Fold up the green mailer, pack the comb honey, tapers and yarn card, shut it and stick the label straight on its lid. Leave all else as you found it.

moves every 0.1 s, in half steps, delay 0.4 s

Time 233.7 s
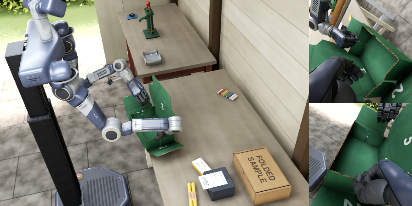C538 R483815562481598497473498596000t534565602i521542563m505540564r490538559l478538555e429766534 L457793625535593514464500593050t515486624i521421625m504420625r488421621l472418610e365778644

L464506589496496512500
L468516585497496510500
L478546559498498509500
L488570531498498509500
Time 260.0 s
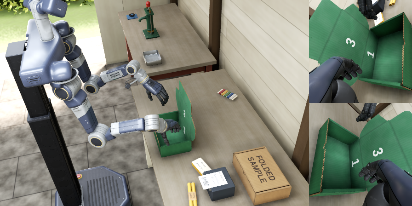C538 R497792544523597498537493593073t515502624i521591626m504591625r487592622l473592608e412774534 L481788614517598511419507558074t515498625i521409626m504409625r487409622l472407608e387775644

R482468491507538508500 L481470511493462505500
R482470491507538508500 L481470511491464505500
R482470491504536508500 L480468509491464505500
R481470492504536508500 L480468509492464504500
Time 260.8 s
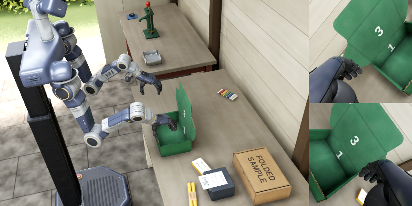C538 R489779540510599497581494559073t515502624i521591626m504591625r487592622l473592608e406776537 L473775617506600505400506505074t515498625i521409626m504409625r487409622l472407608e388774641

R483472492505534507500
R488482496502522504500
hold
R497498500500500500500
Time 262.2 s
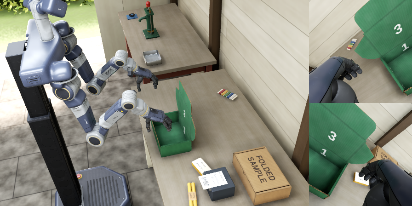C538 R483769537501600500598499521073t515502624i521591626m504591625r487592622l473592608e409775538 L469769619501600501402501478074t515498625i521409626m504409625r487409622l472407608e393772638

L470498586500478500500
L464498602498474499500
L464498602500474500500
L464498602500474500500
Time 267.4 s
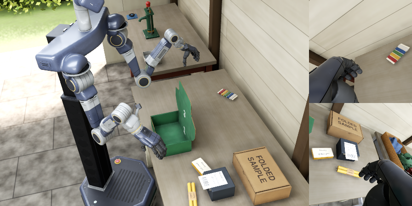C538 R478769499501600500594499466073t515502624i521591626m504591625r487592622l473592608e416775540 L534768677502600500415502448074t515498625i521409626m504409625r487409622l472407608e461773649

hold
R497502500 L497502500
R500512500e501514498 L500512500e500514500
R500528500e501530498 L500528500e503530500
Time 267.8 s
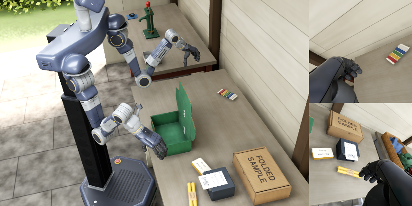C538 R479769499501600500594499466073t515502624i521591626m504591625r487592622l473592608e416775540 L535768677502600500415502448074t515498625i521409626m504409625r487409622l472407608e461773649

R497542500e500542500 L497542500e500542500
R497552500e495546506 L497550500e493546499
R497550500e496544505 L497548500e494544501
R497544500e499542502 L497544500e498542499
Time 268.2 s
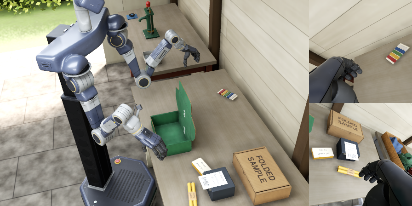C538 R479771499501600499594499466073t515502624i521591626m504591625r487592622l473592608e416776540 L535770677502600500415502448074t515498625i521409626m504409625r487409622l472407608e461774649

R497540500e500542500 L499542502e500542500
R499540502e501540498 L499540502e502540501
R499538502e501540498 L497540500e501540498
R498538499e501540498 L497538500e501540498
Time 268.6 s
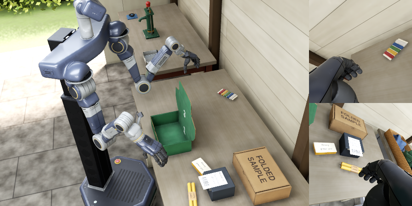C538 R479782499501600500594499466073t515502624i521591626m504591625r487592622l473592608e415786541 L535781677502600500415502448074t515498625i521409626m504409625r487409622l472407608e460784649

R498532499e507538495 L497532500e507538501
R497518500e510530490 L497518500e513528500
hold
hold
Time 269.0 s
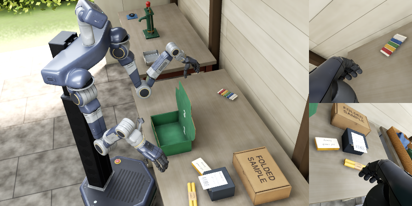C538 R479791499501600500594499466073t515502624i521591626m504591625r487592622l473592608e415795541 L535790677502600500415502448074t515498625i521409626m504409625r487409622l472407608e459793649

hold
hold
L500500500
R518502507500492500500 L518500497500498500500t500499500m500501500l500501500
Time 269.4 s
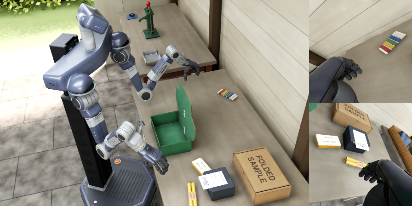C538 R479794499501600500594499466073t515502624i521591626m504591625r487592622l473592608e416801539 L535793677502600500415502448074t515498625i521409626m504409625r487409622l472407608e461799649

R551502520500478500500 L553502491500494500500t500494500i500503500m500502500
R573502530500470500500 L578504486500492500500t500499500i500501500m500501500
R581502534500468500500 L587504485500492500500t500495500i500503500m500501500l500499500
R581502534498466499500 L587502485500492500500t499502500i500498500m500499500l501502501
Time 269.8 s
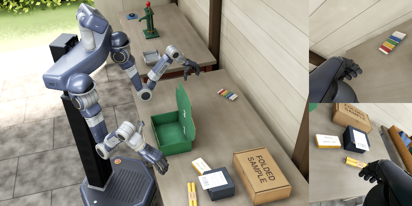C538 R479795499501600500594499466073t515502624i521591626m504591625r487592622l473592608e416801539 L535793677502600500415502448074t515498625i521409626m504409625r487409622l472407608e461799649

R578502534498466499500 L584502485500492497500i500498500l500501500
R576502533500466500500 L581502485500492497500l500499500
R576502533500466500500 L581502485501490498500l500498499
R579502533500466497500 L584502485501490498500l500500501
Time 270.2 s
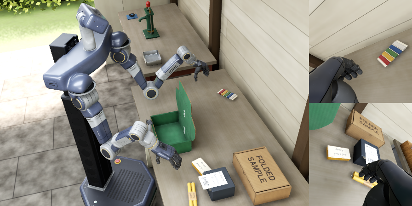C538 R495795506500600500599500488073t515502624i521591626m504591625r487592622l473592608e423798536 L552794674501600500418501443068t516494625i521411626m504410625r487409622l472407608e470794648

R579504533500468497500 L585504483500492497500l500500501
R576510533501468498500 L581512485498492499500
R575518532500468500500 L577522487500492500500
R560538525498470499500 L563540489501492498500
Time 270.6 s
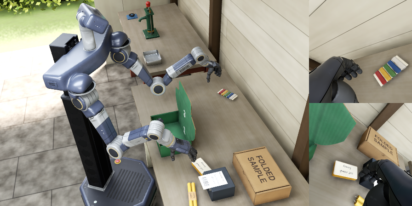C538 R515796514500600499599500517073t515502624i521591626m504591625r487592622l473592608e435792531 L573795671501600500423501437072t515497625i521409626m504409625r487409622l473407608e485784646

R537564514500476497500 L538562494500494497500
R515562507501486498500 L514558498500496497500
R502530501 L502530501
L497506500
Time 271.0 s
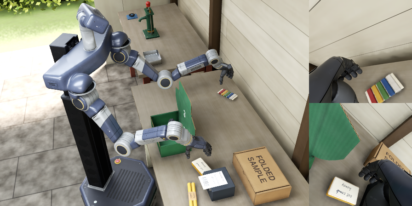C538 R530799520500600499593500538073t515502624i521591626m504591625r487592622l473592608e443786529 L589799668501600500426501433073t515497625i521409626m504409625r487409622l473407608e493775645

R496500499
hold
R497516500 L496516499500498500500
R496546499 L493548499500496500500
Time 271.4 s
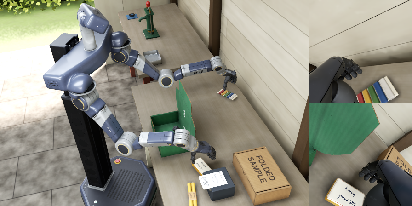C538 R534809521500600500589500546073t515502624i521591626m504591625r487592622l473592608e444785530 L593808667502600500428501431073t515497625i521409626m504409625r487409622l473407608e494773646

R496564499 L492566501500494500500
R496562499 L496564502
R497546500t500505500i500497500m500495500r500496500l500495501 L497548500t500497500i500504500m500505500r500504499l500506502
R497528500 L497528500
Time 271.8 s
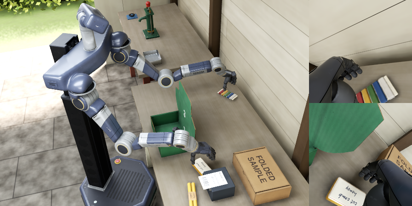C538 R533812521500600500589500546073t515502624i521591626m504591625r487592622l473592608e443786530 L592811667502600500428501430073t515497625i521409626m504409625r487409622l473407608e494773646

R498512499i500497500m500495500r500496500 L497510500i500504500m500505500r500504500
Rt500503500i500497500r500497500 Lt500497500i500504500r500503500
Rt500501500i500501500m500499500l499506498 Lr500503500
Rt500505500i500499500m500498500r500495500 Lt500497500i500504500m500505500r500505500l500504500
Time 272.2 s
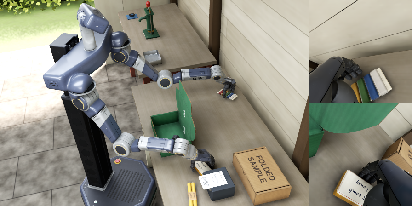C538 R533824521500600500589500546069t515505624i521589626m504589626r487590622l473588610e440789532 L592824667501600500430501429069t515495625i521411626m504412625r487411622l473410609e493775647

Rt500511500i500496500m500497500r500495500 Lt500497500i500504500r500505500
Rt501517498i500491499m500495499l499504499 Lt500497500i500504500m500505500r500505500
Rt500499500i500497500m500495500r500499500l499499499 Lt500497500i500505500m500505500r500505500l500503500
Rt500501500i500500499m500499500l499494499 Lt500501500i500505500m500502500r500505500l500503500
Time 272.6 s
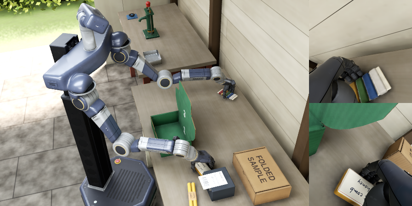C538 R533825521501600500589500546062t515509624i521587626m504585626r487585622l474586610e440789532 L592825668502600500430501429061t515492625i521416626m504416626r488416621l473415610e492776647

Rt500509499i500497500m500498500 Li500505500m500500499r500505500l500503500
Rt500518498i500493500m500497499r500498499 Lt500495500i500501500m500501500r500500501l500505500
Rt500518497i500492500m500496499l500499500 Lt501486499i500503499m500503499r500501500
Rt500518497i500490499m501494499r501497500l500497500 Lt501480498i500506499m500505499
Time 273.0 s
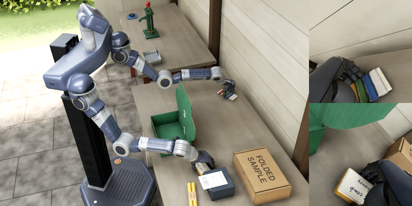C538 R533825521501600500589500546055t515512624i521584626m504583626r487583622l473586610e440789532 L592825667502600500430501429055t515491625i521421626m504421626r488421621l473419610e492776647

Li500508499r500503499
R499496502 L497496500t500481498i500511499m500507499l500503500
R497486500m500494499 L497486500
R497470500 L496470499
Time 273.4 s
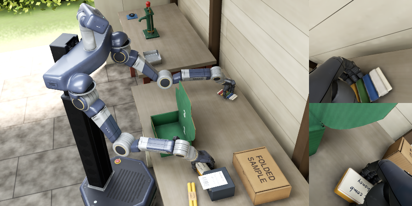C538 R533825521501600500589500546053t516515624i521583625m503583625r487583621l472582609e440789532 L592825667502600500430501429053t516490625i521422625m504422625r487422622l473424610e492776647

R497442500498502499500 L496440499
R496418502498504499500 L493414499
R489412501500514500500 L480404499500506500500
R480420502502528501500 L462412500500512500500
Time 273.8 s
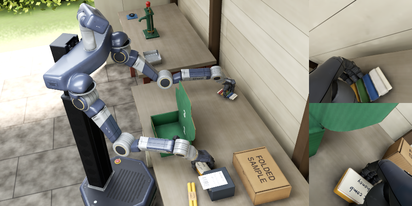C538 R533822521501600500589500546053t516515624i521583625m504582625r488582622l472580609e441789532 L592822667502600500430501429052t516489625i521422626m504422625r487422622l473427610e492776647

R464434507501534498500 L437432498500514500500
R448444510501536498500 L417452498500516500500
R436460513500536500500 L406474496499516502500t499481498
R428472514500534500500t498518497r500497499l501499501 L402486498500514503500
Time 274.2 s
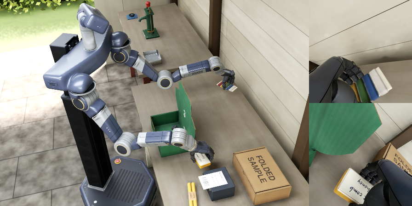C538 R532807521501600499592499538053t516515624i521583625m504582625r488582622l472580609e442787531 L589806667502600500428502431052t516489625i521422626m504422625r487422622l473427610e493775646

R423484516502534501500 L400492497502514501500
R422490514502536501500 L400494497500514500500
R422494514500536503500 L400494497499514502500
R422494514499534502500i500492500r500498500l501500500 L400494497500514503500
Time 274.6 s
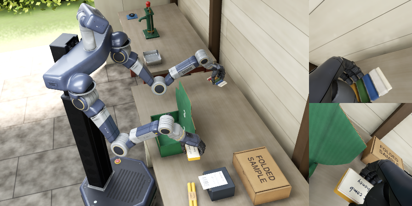C538 R518796524502600499600498509053t516514624i521583625m504582625r488582622l473581609e434793536 L569796667502600500420502441052t515489625i521422626m504422625r487422622l473427610e481787645

R422494514500534500500 L402494498500516503500
R428494514502532501500 L409494499499514502500
R455496508502520501500 L442496499500508500500
R485500503
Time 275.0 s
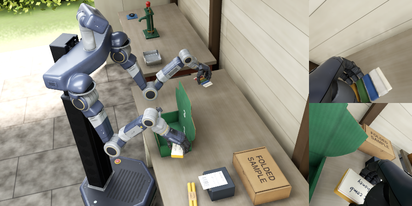C538 R504794527501600500599499485053t516514624i521583625m504582625r488582621l473581609e427798540 L550795666503600500414502448052t515489625i521422626m504422625r487422622l473427610e470794646

Rl499500500 L498502499
hold
R497498500
hold
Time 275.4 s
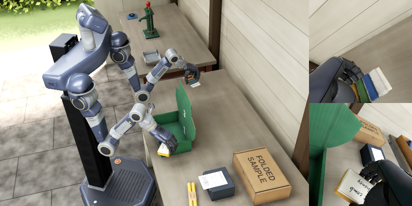C538 R492793529502600500594498467053t515515624i521583626m504582625r488582622l474582609e417801545 L535794665503600500410503456052t515489625i521422626m504422625r487422622l473427610e458800647

L496498502
hold
hold
hold
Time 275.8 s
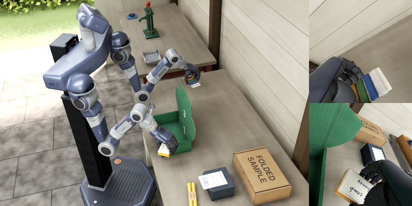C538 R492794529501600500594499467053t515515624i521583626m504583625r488582622l473582609e418801545 L535794665502600500410502456052t515489625i521422626m504422625r487422622l473427610e458800647

L497498500t498481498r501502500
hold
R499494502 L497494500
R499482502e503484500 L497484500e503484500
R498468499e500468500 L499468502t501481498e500468500
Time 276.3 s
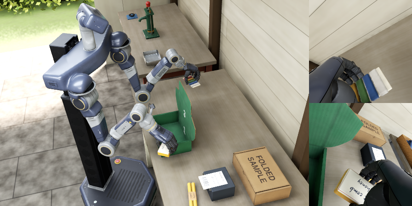C538 R492794529501600500594499467053t515515624i521583626m504583625r488582622l473582609e418801545 L535794665502600500410502455052t515489625i521422626m504422625r487422622l473427610e458800647

R498454499t500518497e504456498 L499454502500500500500e503456500
R497446500e511454496 L497446500e511454499
R497450500e510456498 L497450500e508456499
R497456500e504458498 L497456500e503458500
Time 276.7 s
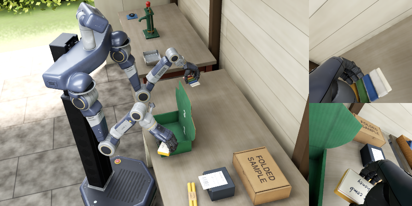C538 R492791529501600500594499467053t515515624i521583626m504583625r488582622l473582609e418800545 L535791665502600500411502455052t514489625i521423626m504422625r488422622l473427610e459799647

R497460500e500458500 L497460500e500460500
R497460500e500460500 L497460500e498460499
R497460500e500460500 L497460500e500460500
R497458500e501460498 L498460499e500460500
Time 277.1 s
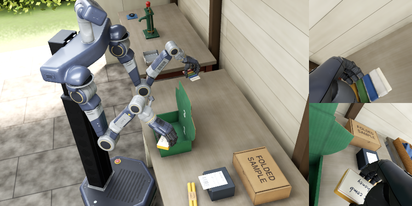C538 R492781529501600500594499467053t515515624i521583626m504583625r488582622l473582609e419791544 L535781665502600500410502455052t514489625i521423626m504422625r488422622l473427610e460789647

R497466500e496462502 L498468499e494462501
R497480500e491472505 L497482500t502481498r500503499e489472501
hold
hold
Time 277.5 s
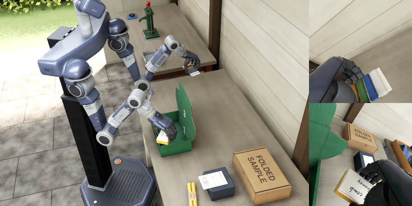C538 R492772529501600500594499467053t515515624i521583626m504583625r488582622l473582609e419782544 L535772666502600500410502455052t514489625i521423626m504422625r488422622l473427610e460780647

hold
hold
hold
B498497503
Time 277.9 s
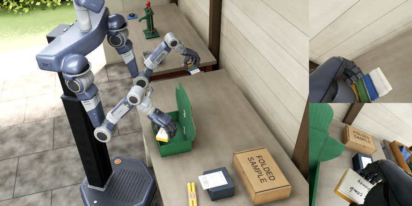C538 R492769529501600500594499467053t515515624i521583626m504583625r488582622l473582609e417776545 L535769666502600500410502455052t516490625i521423626m504423625r488422621l473427610e458775647

Rt501518497 B494490511
B488480523
B482471534
B476462544
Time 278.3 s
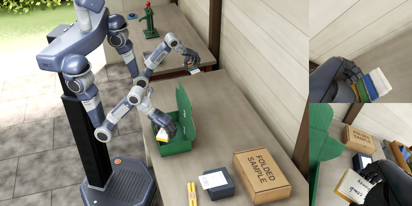C538 R492769529501600500594499467053t515515624i521583626m504583625r488582622l473582609e418776545 L535769665502600500411502455052t516490625i521423626m504423625r488422621l473427610e458775647

B473455552
R497498498 B470449558
B468445562
B468444564
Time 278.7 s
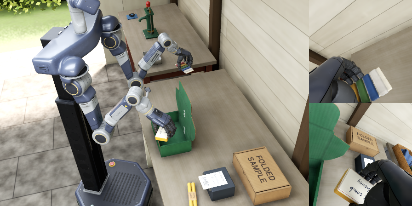C538 R490769530501600500597499475053t516515624i521583626m504583625r488582622l473582609e415776541 L522769669501600500414501448052t516490625i521423626m504423625r488422621l473427610e449775645

B468444564
B469446562
Lt499481498r500502500 B471449558
B474455551
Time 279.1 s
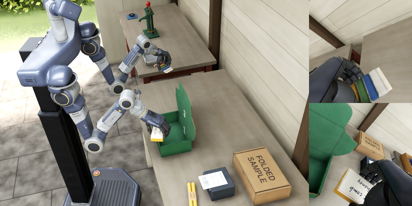C538 R482768529501600500600499495053t516515624i521583626m504583625r488582622l473582609e406776523 L485769672502600501427502432052t516490625i521423626m504423625r488422621l473427610e416775633

B477463543
B482471534
B488480523
B494490512
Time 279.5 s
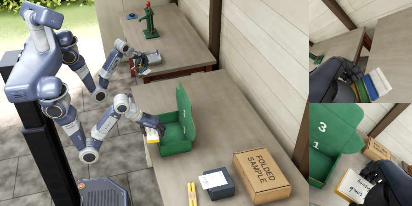C538 R476768527501600501599499511053t516515624i521583626m504583625r488582622l473582609e403776512 L456769669502600501438502421052t515490625i521423626m504423625r488422621l473427610e398775622

hold
hold
hold
hold
